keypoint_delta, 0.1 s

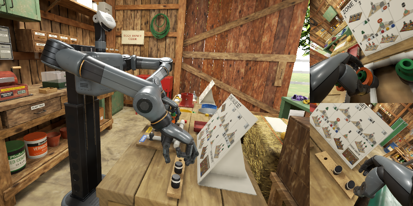R 87 316 515, 0 100 0, 100 0 3, 45, tips 16 16 124, 26 77 125, 6 77 125, -13 40 67. L 101 333 953, 0 100 2, -99 0 -15, 51, tips 17 -12 124, 27 -80 124, 6 -79 125, -14 -43 56. Base. Camera 431, 1 25 97, 100 -4 0

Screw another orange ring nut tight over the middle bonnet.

R500500500504500500495500500t500500500i500500500m500500500r500500500 L500505500515500501486500497t501483498i499509499m500508498r500500500 B500500500
